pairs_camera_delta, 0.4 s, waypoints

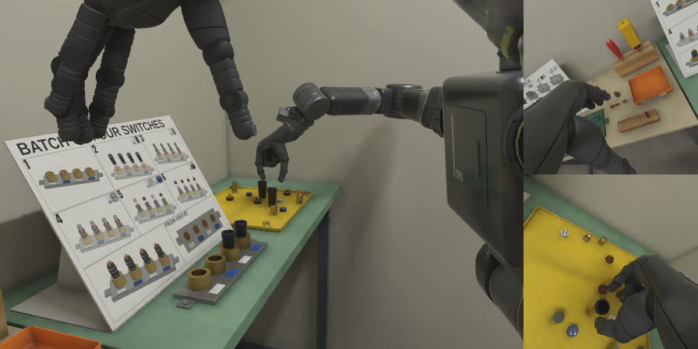R 27 4 1110, 1 98 21, -82 -11 56, 24, tips 15 19 124, 15 75 126, 6 43 74, -10 40 66, -21 40 59. L -72 -38 315, 2 97 22, 99 1 -13, 96, tips 15 12 123, 21 -106 124, 4 -106 125, -13 -107 122, -28 -104 102. Base. Camera 343, -2 -98 -22

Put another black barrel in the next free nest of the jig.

R: position x=+3 y=+9 z=+15 rotation rx=+0.2 ry=+0.4 rz=+0.1 grip=-1 thumb thumb_x=+0 thumb_y=-1 thumb_z=+0 index index_x=+0 index_y=-1 index_z=+0 middle middle_x=+0 middle_y=+0 middle_z=+0 ring ring_x=+0 ring_y=+0 ring_z=+0 little little_x=+0 little_y=+0 little_z=+0 | L: rotation rx=+0.0 ry=+0.0 rz=-0.1 | base forward=+0 left=+0 turn_left=+0.0
